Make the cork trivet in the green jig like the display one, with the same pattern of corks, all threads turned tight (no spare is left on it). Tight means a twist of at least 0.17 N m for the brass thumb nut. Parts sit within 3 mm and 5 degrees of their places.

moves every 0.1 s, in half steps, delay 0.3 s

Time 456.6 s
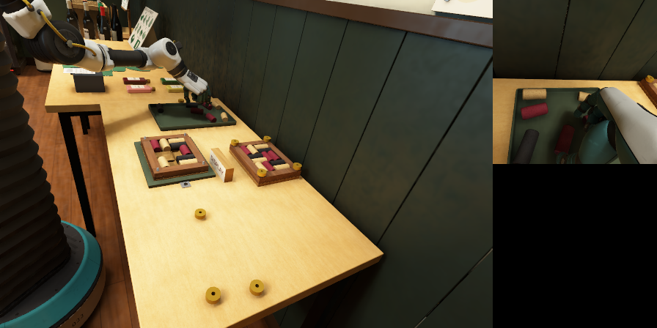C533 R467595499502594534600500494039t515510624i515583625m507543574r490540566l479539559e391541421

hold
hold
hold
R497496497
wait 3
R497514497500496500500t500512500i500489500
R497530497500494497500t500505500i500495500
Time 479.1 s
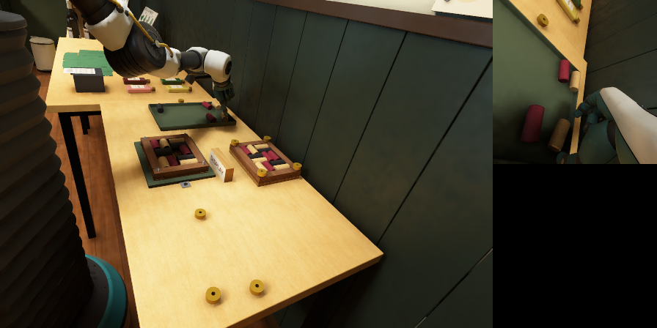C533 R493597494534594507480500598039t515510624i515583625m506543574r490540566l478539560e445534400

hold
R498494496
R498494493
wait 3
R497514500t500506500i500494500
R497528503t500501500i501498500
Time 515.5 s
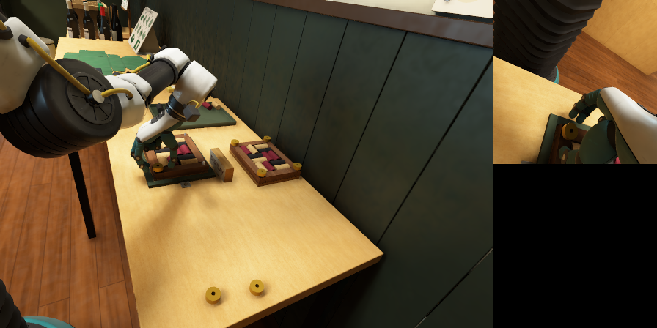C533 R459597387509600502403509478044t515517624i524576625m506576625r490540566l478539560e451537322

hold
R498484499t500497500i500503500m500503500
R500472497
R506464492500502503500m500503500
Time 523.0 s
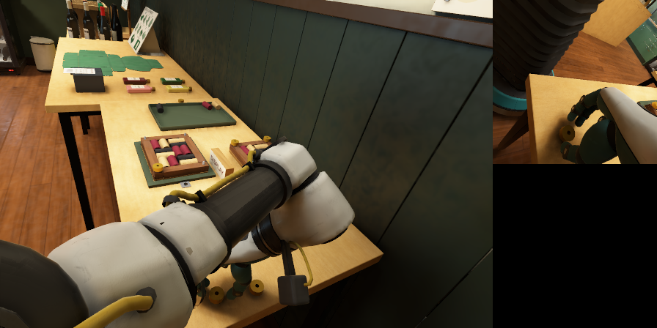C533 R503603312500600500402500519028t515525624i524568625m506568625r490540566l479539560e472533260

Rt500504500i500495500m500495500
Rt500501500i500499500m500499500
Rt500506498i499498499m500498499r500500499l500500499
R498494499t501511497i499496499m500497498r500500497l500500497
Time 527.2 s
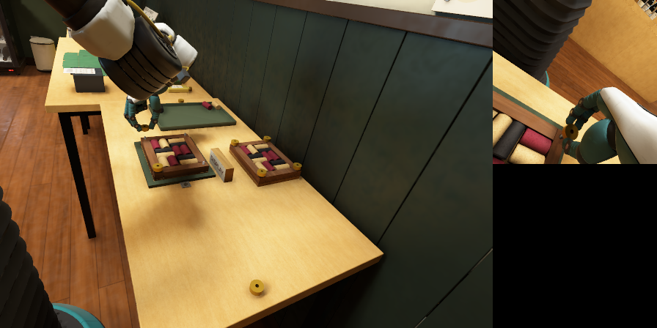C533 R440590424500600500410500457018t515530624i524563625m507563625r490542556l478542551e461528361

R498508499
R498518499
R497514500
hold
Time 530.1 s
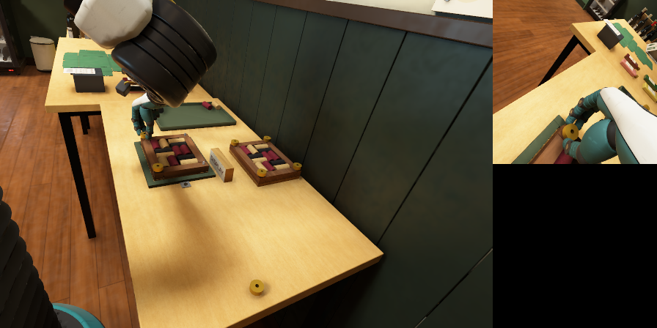C533 R440596425500600500438500578018t514530624i524563625m507563625r490543556l478542551e476522333

R499498502498500499500
hold
hold
R497496500492500494500t501506499i499496499m500497499
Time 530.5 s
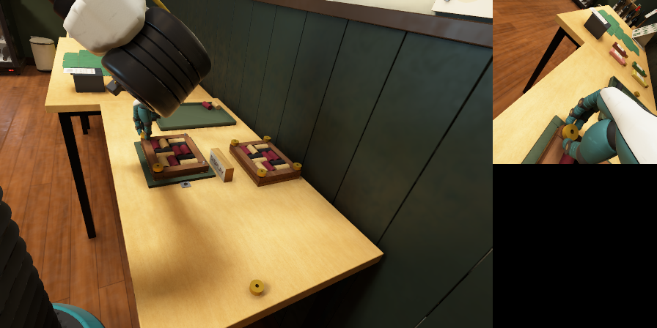C533 R440596425500600501442499581018t515530624i524562625m506562625r490543556l478542551e476522333

R495494493486500488500t500501500i500499500m501500500
R487492463486502491500t500498500i500502500m500502500
R485492437t500496500i500504500m500504500
R506496458t500491500i500510500m500507499r500499502l500499501
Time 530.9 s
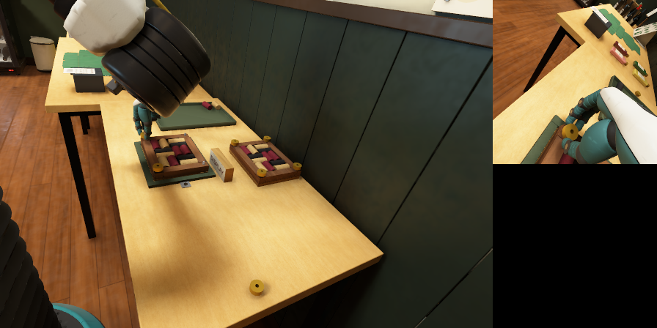C533 R440596425501600499442502581018t516530624i524563626m506562625r490543556l478542551e475523333

R534500503t500489500i500512500m500503497r500497503l500499504
R561498536t499492500m499503497r500498506l500499503
R562500539m498496497r500500505l501499505
R510502535500500497500i498497499m499494497r500500503l500500503
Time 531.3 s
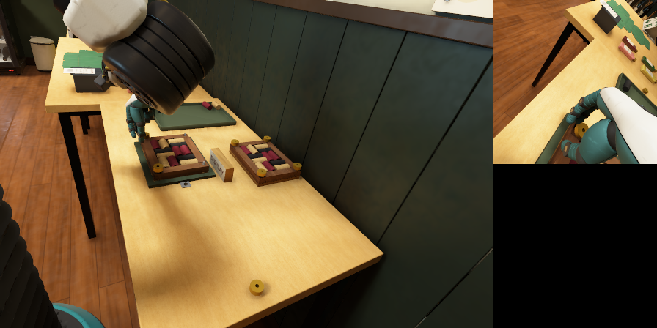C533 R439595418504600493442508581036t516523624i524570626m508578627r490542557l478541551e478519332

R446506520i497491499m500498500r500500502l500500503
R431498473r500500502l500500502
R461492431i500499500m501500502r500500502
R506492453i500501500r500500502
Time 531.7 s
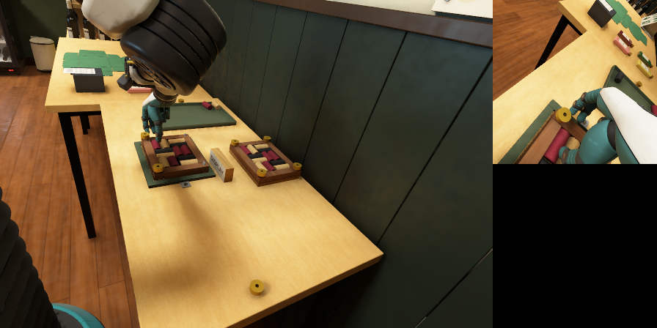C533 R447595424505600493442509581046t515517624i525579626m506578624r490541562l478540556e479518336

R536496507l500500501
R559500542m499496499r500499501
R562502544m498492499r500499501
R509504536i499496500m498491498l501499501
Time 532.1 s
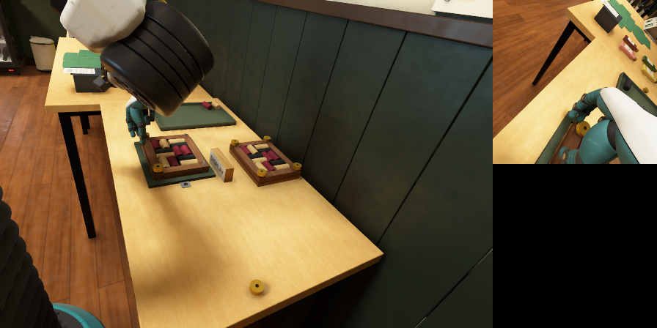C533 R439595417505600493442508581047t515517624i524576625m508581626r490541565l478540558e478519332

R446504520i498491500m500498500
R431496473i500497500m500501500
R460490433
R507494454i500501500
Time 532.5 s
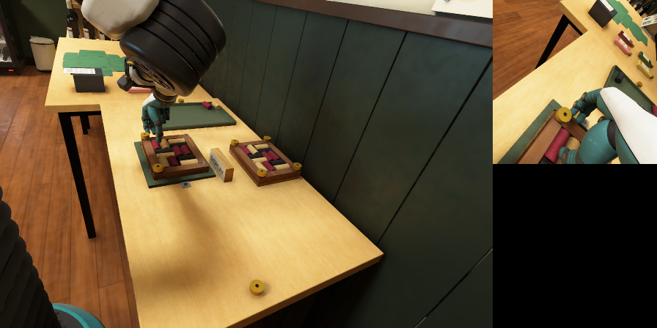C533 R445596425505600493442509581044t515517624i524577625m506575625r490540566l478539559e475523336

R538498508
R560500540
R563500543m498492499
R509504536m498491499
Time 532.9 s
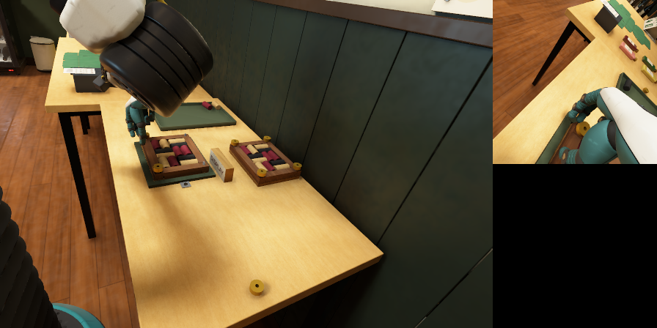C533 R439595417505600493442508581046t515517624i524576625m508581626r490540566l479539560e478519332

R447504523i498491500m500498500
R430498475i500496500
R461490431i500499500
R509494452m500501500
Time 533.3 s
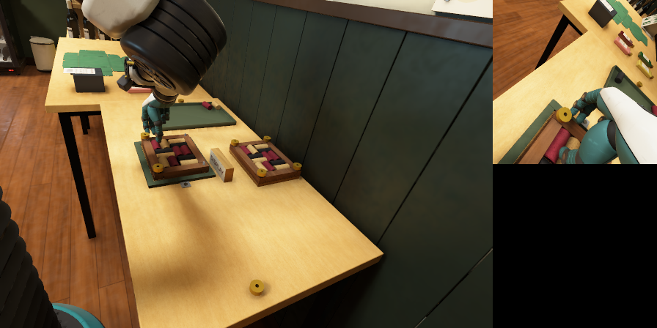C533 R445596425505600493442509581044t515517624i524578625m506575625r490540566l479539560e475523335

R538496508i500501500
R561500543
R564502546m498492499
R510504537m498491499
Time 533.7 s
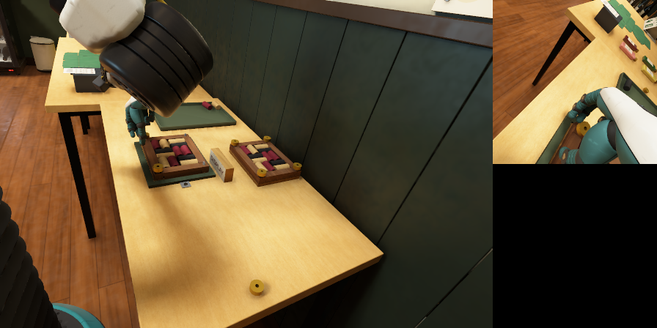C533 R439595417505600493442508581046t515517624i523576625m508581626r490540566l479539560e478519331

R445504522i498491500m500498500
R430496475i500497500
R463492432m500501500
R507494451i500501500m500501500
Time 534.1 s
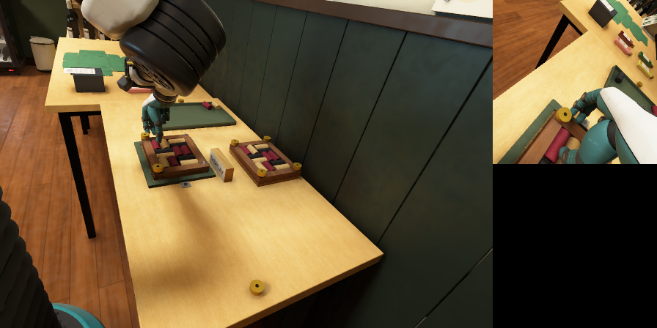C533 R445596425505600493442509581044t515517624i524577625m506575625r490540566l479539560e475523335

R538496508
R560500540
R562500544m498492499
R509504536m498491498
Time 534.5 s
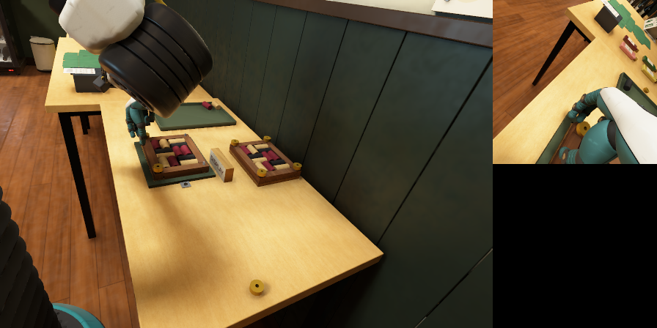C533 R439595417505600493442508581046t515517624i524576626m507581626r490540566l479539560e478519331

R447504523i498491499m500498499
R432498475
R463492432i500499500
R509494452
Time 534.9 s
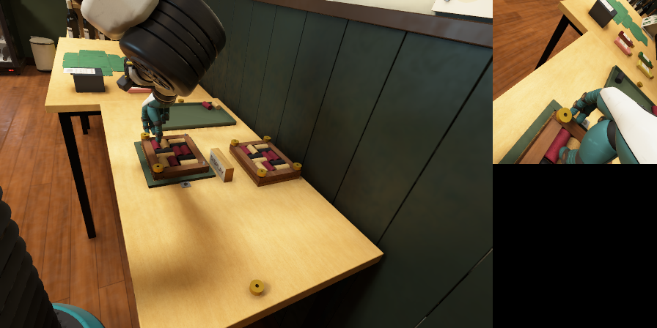C533 R445596425505600493442509581044t515517624i524578626m506575625r490540566l479539560e475523335

R536496510
R559500542m499497500
R564500546m498492500
R510504537m498491499
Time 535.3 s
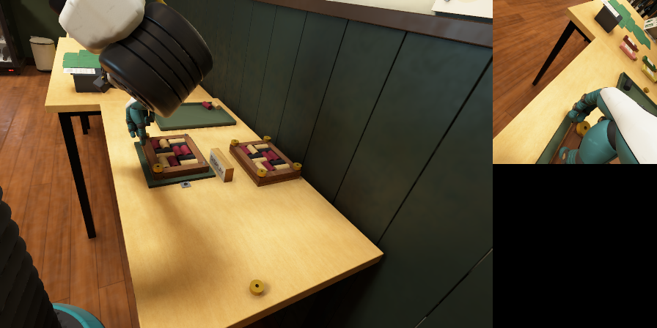C533 R439595417505600493442508581046t515517624i523576625m508581625r490540566l479539560e478519331

R448504522i498491500m500498500
R431498473i500497500
R460490433i500500499
R506494453i500501500m500501500
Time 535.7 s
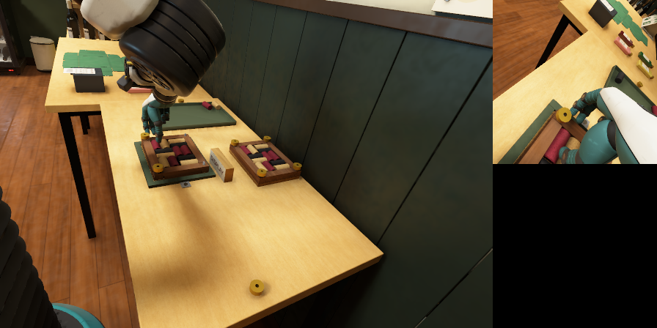C533 R445596425505600493442509581044t515517624i524577626m506575625r490540566l479539560e475523335

R538496508
R562500541
R564502546m498493499
R510504537m498491498
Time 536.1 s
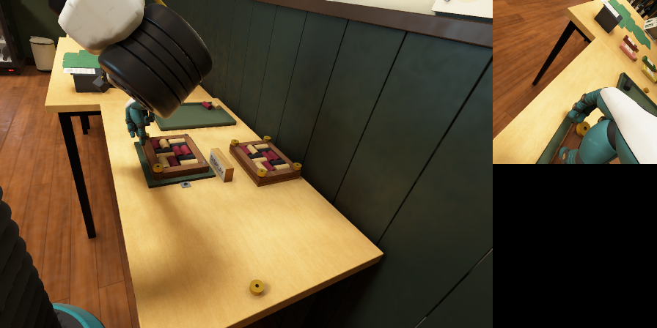C533 R439595417505600493442508581046t515517624i524576625m508580626r490540566l479539560e478519331

R445504522i498491499m500498499
R430496475
R461492431i500499500m500501501
R509494452i500501500
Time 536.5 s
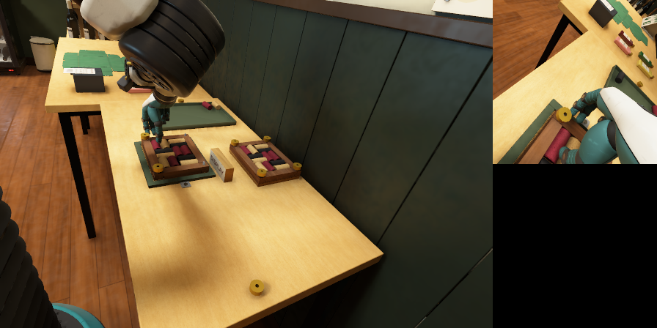C533 R447596424505600493442509581045t515517624i524579626m506576625r490540566l479539560e479518336

R538498508
R561500543m500497499
R566500545m498492498
R523502541m499490498
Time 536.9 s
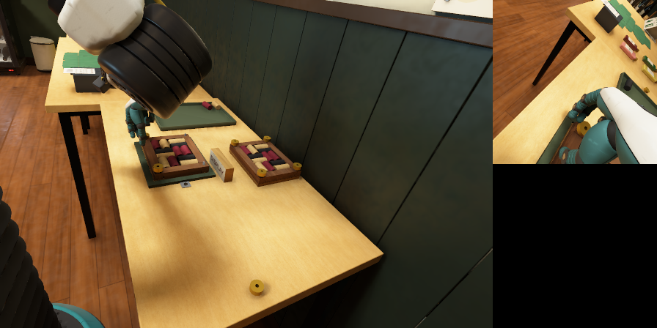C533 R438595416505600493442508581045t515517624i523576625m506579626r490540566l479539560e477520330

R469504531i499491500m500498500
R446500512i500497500
R460496492i500499500m500502500
R482496487i500501500m500501500
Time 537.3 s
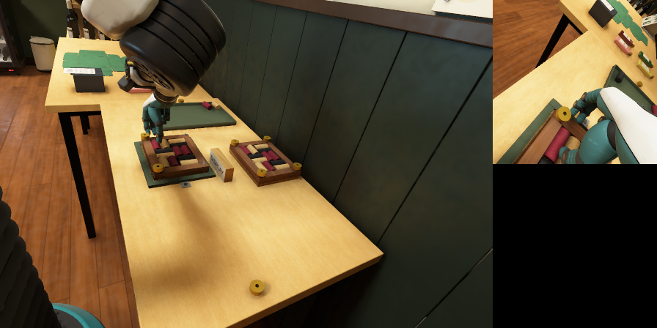C533 R446596425505600493442509581044t515517624i523577625m506575625r490540566l479539560e476522336

hold
hold
hold
hold
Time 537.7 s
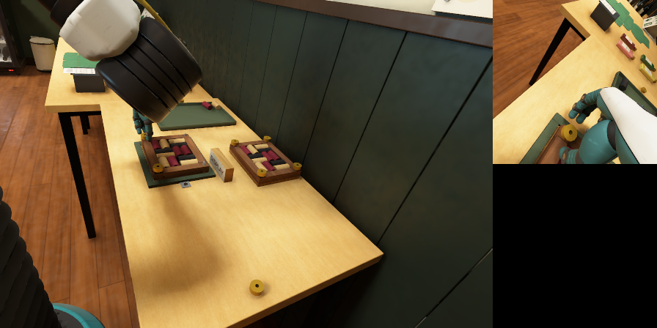C533 R440596424505600493442509581044t515517624i524576625m506576625r490540566l479539560e473525335

hold
R496496502
hold
hold
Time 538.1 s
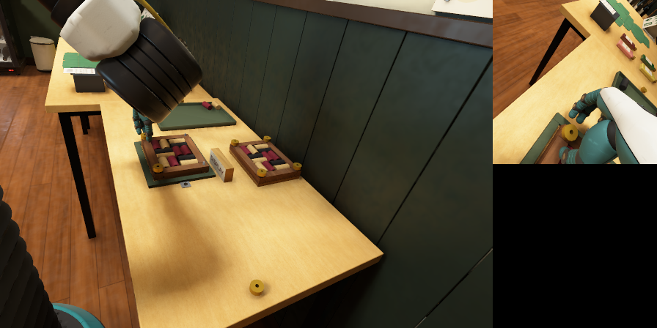C533 R440596425505600493442509581044t515517624i524576625m506576625r490540566l479539560e473525335

hold
R498498499
R498496490
R491494458
R487494434
R505496463
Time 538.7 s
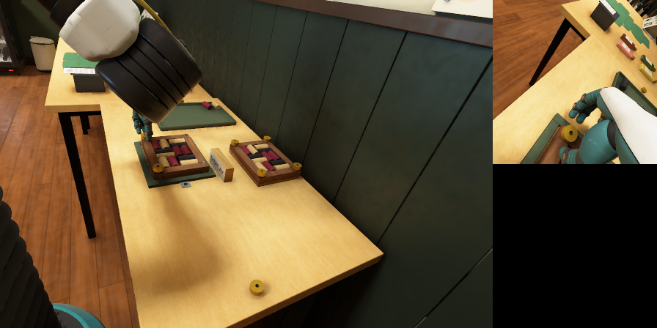C533 R440596425505600493442509581044t515517624i524576625m506576625r490540566l479539560e473525334

R532498511
R557498540m499495499
R563500543m497491499
R510504535m498489498
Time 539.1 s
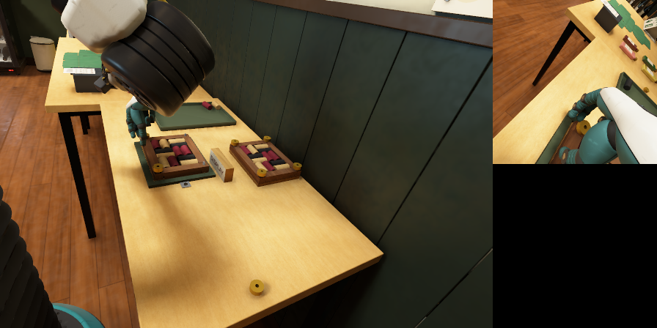C533 R439596417505600493442508581047t515517624i524576625m508582626r490540566l479539560e478519331

R448504522i498490500m500498500
R430498475
R461490431i500499500m501502501
R507494451
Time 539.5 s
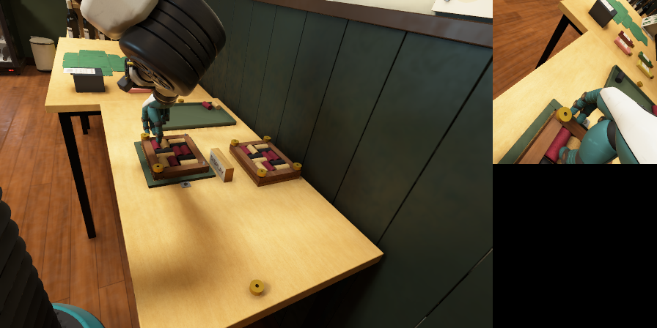C533 R445597424505600493442509581044t515517624i524578625m506574625r490540566l479539560e475523335

R538498508i500501500
R561500543m499497499
R564500546m497492498
R512504536m498489498
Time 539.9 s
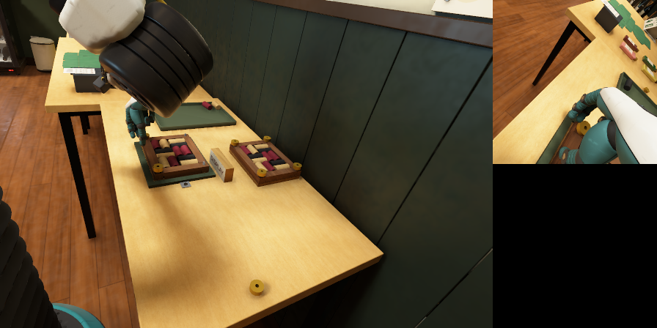C533 R439596416505600493442508581046t515517624i524576625m508580626r490540566l479539560e478519331

R449506523i498490499m499497499
R432498475i499494499m500501500
R463490432i500499500
R507492451
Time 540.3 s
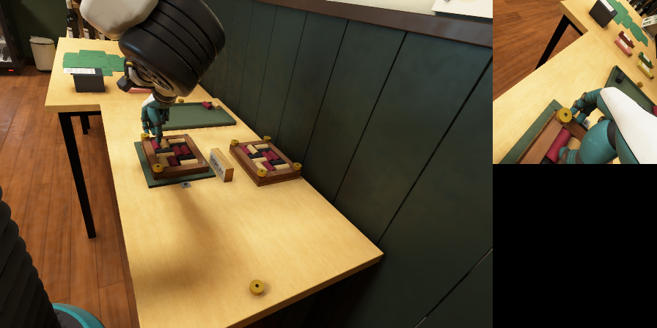C533 R446596424505600493442509581045t515517624i524579626m506575625r490540566l479539560e479518336

R538498508i500502500m500499500
R560500540i500501500
R563502543m498491499
R512504536m499489499
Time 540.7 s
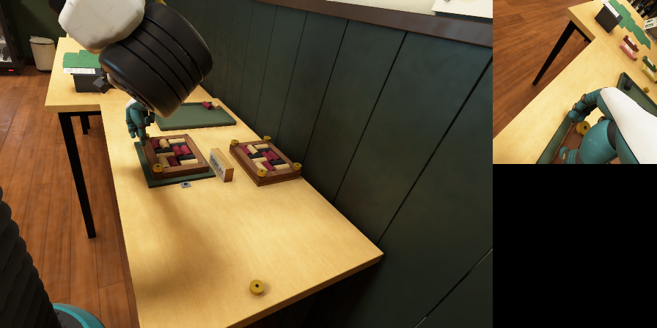C533 R439595417505600493442508581046t515517624i524575625m508582626r490540566l479539560e478519331

R449504523i498490500m500497500
R432498475i499494500m500501500
R463492432i500499500
R506494453
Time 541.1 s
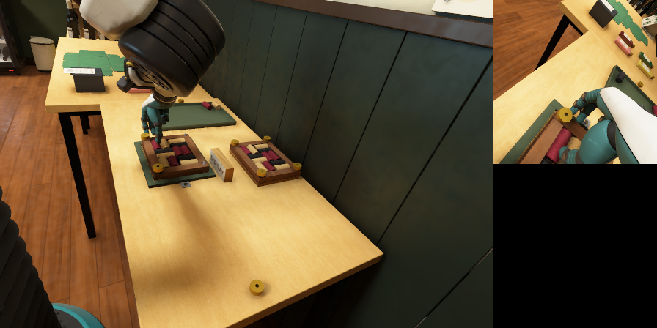C533 R445597424505600493442509581044t515517624i524578625m506574625r490540566l479539560e475523335

R538496508
R561500543i500501500
R565500544m498492499
R513504537m498489499
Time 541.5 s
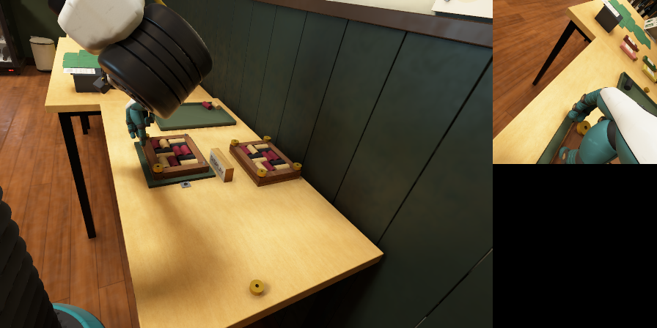C533 R438596416505600493442509581045t515517624i524575625m507579626r490540566l479539560e477520329

R449504523i498490500m499497500
R430498475i499494499m500501500
R461492431i500498500
R506494450i500501500
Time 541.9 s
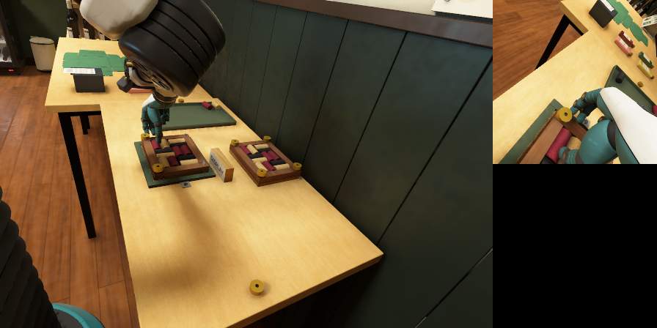C533 R445597424505600493442509581044t515517624i524578626m506575625r490540566l479539560e475523335

R527498505m500499500
R519502542
R501504548m498494499
R492502535m498492499
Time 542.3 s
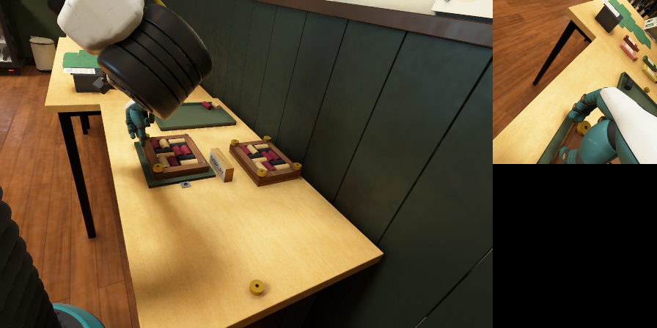C533 R438596416505600493442509581045t515517624i523575625m507579626r490540566l479539560e477520329

R495498519
Rm499500500
R499496502m500501500
hold
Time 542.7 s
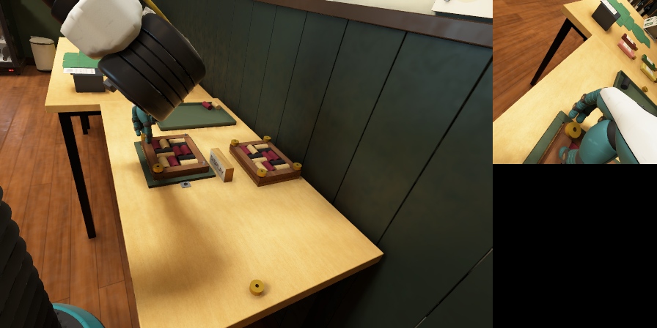C533 R440597423505600493442509581044t515517624i524576625m507576625r490540566l479539560e474525334

hold
hold
R497498500
R503498500
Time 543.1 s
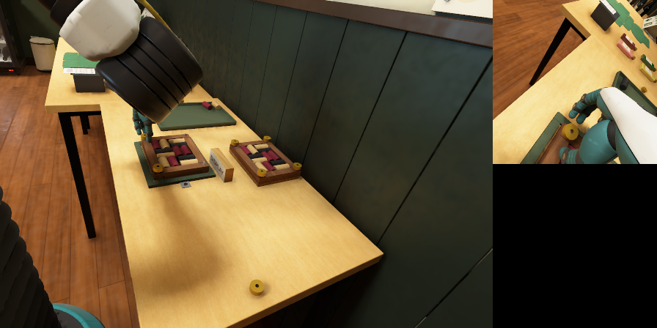C533 R440597424505600493442509581044t515517624i524576625m506576625r490540566l479539560e473525334

R535496496
R559494489
R514494470
R448498456
R424500473i500494500
R446500502i501489499
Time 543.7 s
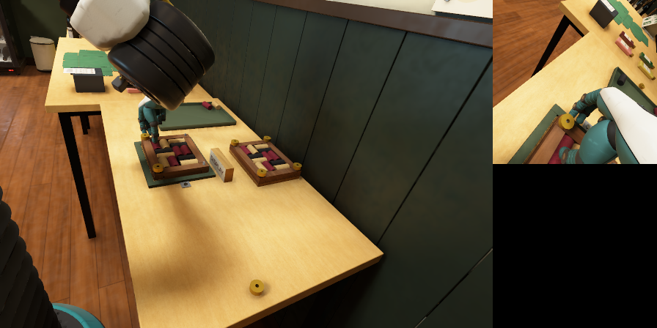C533 R447596423505600493442509581046t515517624i524580626m506576625r490540566l479539560e480517335

R487500525i500497500
R517498533i501500500
R522498524i500502500
R511498512
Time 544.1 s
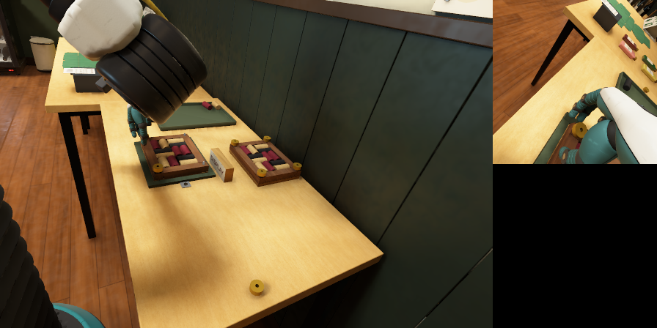C533 R437596420505600493442508581044t515517624i523575625m506577625r490540566l479539560e472526332

hold
hold
hold
hold
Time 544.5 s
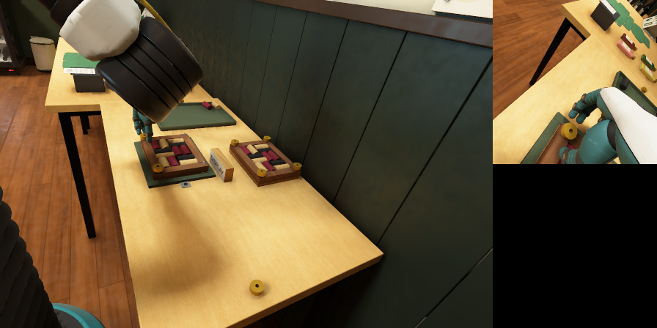C533 R440597424505600493442509581044t515517624i524576625m506576625r490540566l479539560e473525334

hold
hold
R497500500
hold
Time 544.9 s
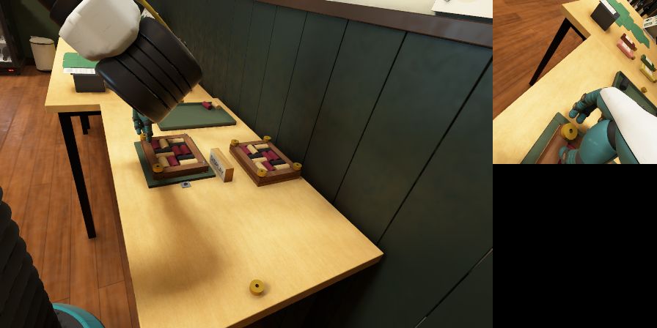C533 R440597424505600493442509581044t515517624i523576625m506576625r490540566l479539560e473525334

hold
R498496499
hold
R499486502t500497500i500503500m500503500
R499470504
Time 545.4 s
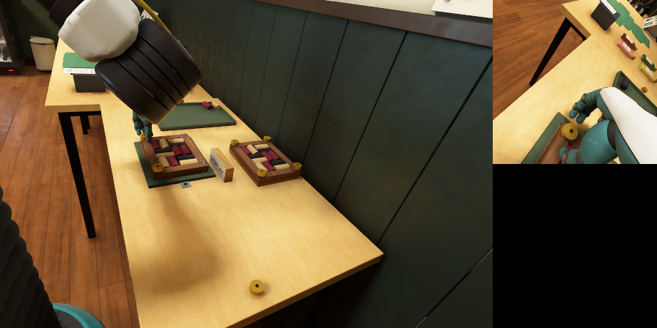C533 R440597424505600493442509581044t515517624i523576625m506576625r490540566l479539560e473526334

R503460515500502500500m500503500
R509464536502506501500
R517476564502510501500
R526488590504516501500
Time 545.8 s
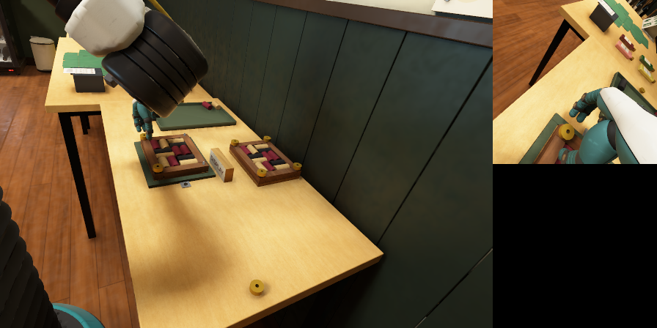C533 R440593425505600493443509581049t515515624i523579625m506579625r490540566l479539560e476522336

R531494607506518502500
R534498612506520502500
R534498612506518502500
R532498611504518501500
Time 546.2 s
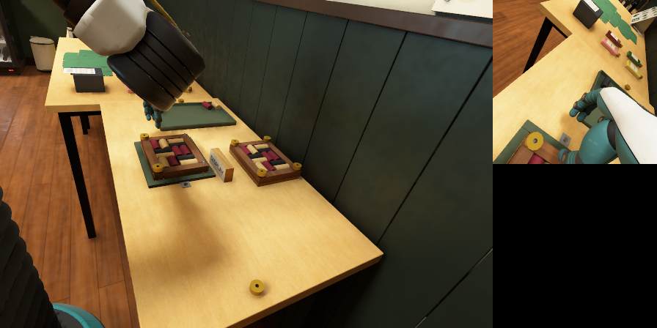C533 R445590441503600495450506587050t515515624i523579625m506579625r490540566l479539560e470526345

R532496608506518500500
R529496600506518500500
R522496573506514500500
R510496535
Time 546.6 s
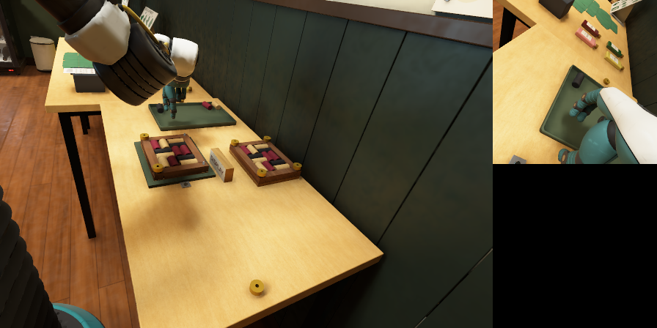C533 R451590461500600497460503592050t515515624i523579625m506580625r490540566l479539560e460531359

R504496508
hold
hold
hold
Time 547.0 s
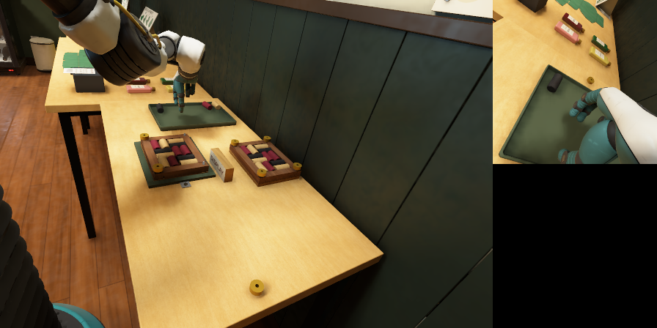C533 R455590473500600499467501594050t515515624i523579625m506580625r490540566l479539560e449529374

hold
R498496496
R498494496
hold
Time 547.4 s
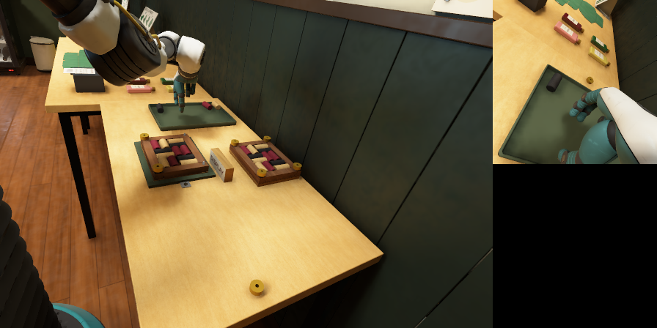C533 R455590473500600500467500594050t515515624i523579625m506580625r490540566l479539560e449529373

hold
hold
B502500500
B507499500
B515498500
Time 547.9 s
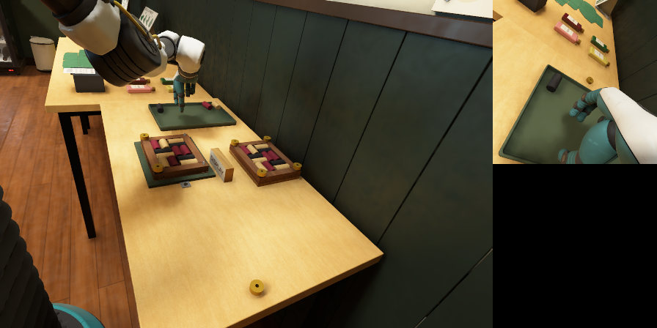C533 R455590473500600500467500595050t515515624i523579625m506580625r490540566l479539560e450529373

B524497500
B531496499
B537496499
B542495499
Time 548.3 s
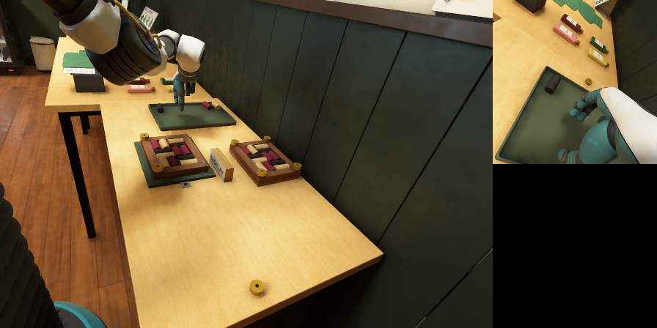C533 R455589475500600500467500595050t515515624i523579625m506580625r490540566l479539560e449529376

B545495500
B547494500
B546494499
B544495499
